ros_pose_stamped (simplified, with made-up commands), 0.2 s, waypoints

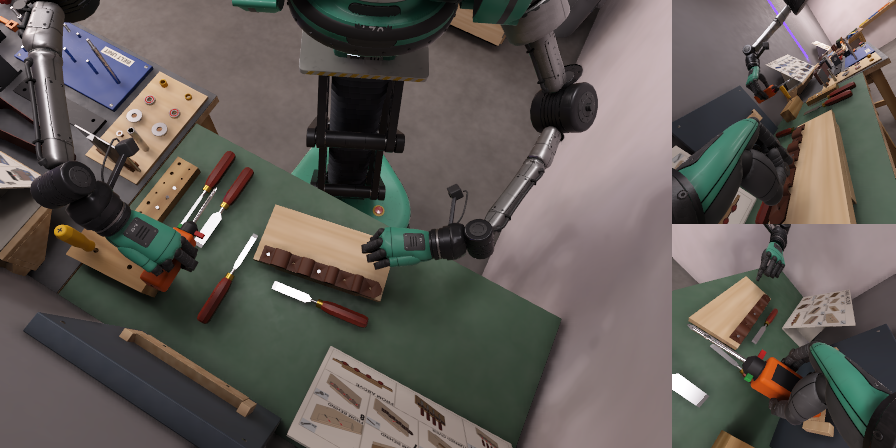R 494 -333 1025, 9 -7 -99, 35 94 -4, 37, tips 15 20 124, 24 71 126, 7 72 126, -10 42 56, -22 42 51. L 432 33 929, 3 -50 -86, -6 86 -50, 0, tips 21 -44 81, 18 -48 125, 6 -44 74, -10 -40 66, -22 -39 60. Base. Camera 663 -55 1732, -33 2 -94, -5 100 4
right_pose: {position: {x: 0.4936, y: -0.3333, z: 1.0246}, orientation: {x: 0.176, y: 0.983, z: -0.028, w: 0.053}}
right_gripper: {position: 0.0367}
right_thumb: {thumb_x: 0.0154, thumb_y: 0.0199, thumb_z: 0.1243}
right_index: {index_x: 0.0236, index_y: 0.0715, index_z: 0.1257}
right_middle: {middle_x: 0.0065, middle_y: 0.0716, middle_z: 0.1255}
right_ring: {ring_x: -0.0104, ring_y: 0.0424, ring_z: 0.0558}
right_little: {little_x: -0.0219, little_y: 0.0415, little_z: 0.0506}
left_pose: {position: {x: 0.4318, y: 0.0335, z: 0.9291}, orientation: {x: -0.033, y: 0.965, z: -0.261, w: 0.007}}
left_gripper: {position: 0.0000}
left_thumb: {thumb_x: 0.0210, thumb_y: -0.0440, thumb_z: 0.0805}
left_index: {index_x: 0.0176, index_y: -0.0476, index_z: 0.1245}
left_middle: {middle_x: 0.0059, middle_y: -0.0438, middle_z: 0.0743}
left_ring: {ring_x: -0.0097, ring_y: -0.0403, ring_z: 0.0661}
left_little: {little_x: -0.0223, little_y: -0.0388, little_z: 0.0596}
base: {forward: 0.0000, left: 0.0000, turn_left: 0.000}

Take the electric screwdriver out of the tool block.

right_pose: {position: {x: 0.4937, y: -0.3423, z: 1.0656}, orientation: {x: 0.196, y: 0.972, z: -0.057, w: 0.115}}
right_gripper: {position: 0.0217}
right_thumb: {thumb_x: 0.0161, thumb_y: 0.0398, thumb_z: 0.1202}
right_index: {index_x: 0.0225, index_y: 0.0608, index_z: 0.1234}
right_middle: {middle_x: 0.0061, middle_y: 0.0611, middle_z: 0.1223}
right_ring: {ring_x: -0.0106, ring_y: 0.0426, ring_z: 0.0555}
right_little: {little_x: -0.0215, little_y: 0.0415, little_z: 0.0505}
left_pose: {position: {x: 0.4313, y: 0.0334, z: 0.9295}, orientation: {x: -0.033, y: 0.965, z: -0.261, w: 0.007}}
left_thumb: {thumb_x: 0.0211, thumb_y: -0.0441, thumb_z: 0.0806}
left_index: {index_x: 0.0168, index_y: -0.0479, index_z: 0.1243}
left_ring: {ring_x: -0.0095, ring_y: -0.0400, ring_z: 0.0663}
left_little: {little_x: -0.0222, little_y: -0.0390, little_z: 0.0600}
